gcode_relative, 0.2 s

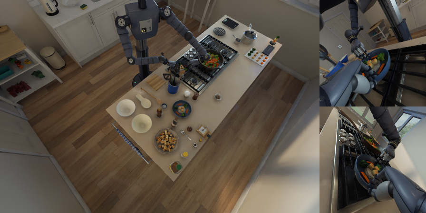R 417 205 994, 6 23 -97, 26 94 24, 0, tips 15 40 124, 20 53 126, 4 54 126, -12 59 121, -28 49 109. L 475 389 995, -8 -23 -97, 33 91 -24, 0, tips 15 -43 123, 23 -57 125, 6 -57 125, -10 -41 58, -21 -41 52. Base. Camera 1322 -398 2210, -38 19 -91, 39 92 3

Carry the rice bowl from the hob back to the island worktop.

T1 G91 G1 X-1.0 Y-3.5 Z27.3
T2 G91 G1 X-1.2 Y-3.0 Z27.7 A0.0 B0.0 C0.2 S0.0
T2 M100 (little) -0.5 -1.2 -1.2
